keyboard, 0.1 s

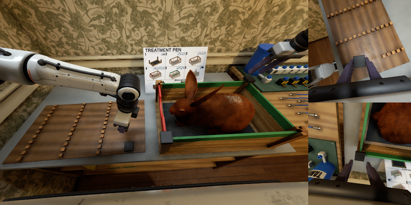R 556 316 489, -2 93 37, -100 0 -5, 51. L -143 443 230, -29 96 4, 13 0 99, 43. Base. Head -3 50. Camera 1341, 0 76 64, 100 0 0

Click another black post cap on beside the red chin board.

R> d1 r1 L> d2 r27 w3 e2 x10
